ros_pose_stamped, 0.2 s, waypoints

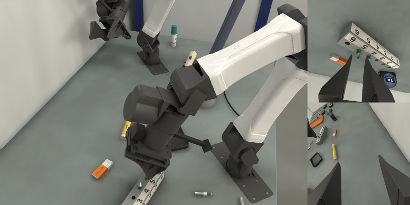R 270 -271 169, 57 70 -44, 67 -70 -25, 75. L 297 259 63, 44 -16 -88, 36 93 1, 26. Camera 459 650 613, -31 -71 -63, -92 39 0
right_pose: {position: {x: 0.2704, y: -0.2712, z: 0.1688}, orientation: {x: -0.810, y: -0.255, z: -0.441, w: 0.291}}
right_gripper: {position: 0.0750}
left_pose: {position: {x: 0.2966, y: 0.2587, z: 0.0629}, orientation: {x: 0.177, y: 0.955, z: -0.039, w: 0.237}}
left_gripper: {position: 0.0260}

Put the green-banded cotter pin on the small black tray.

left_pose: {position: {x: 0.3021, y: 0.2574, z: 0.0570}, orientation: {x: 0.173, y: 0.954, z: -0.039, w: 0.243}}
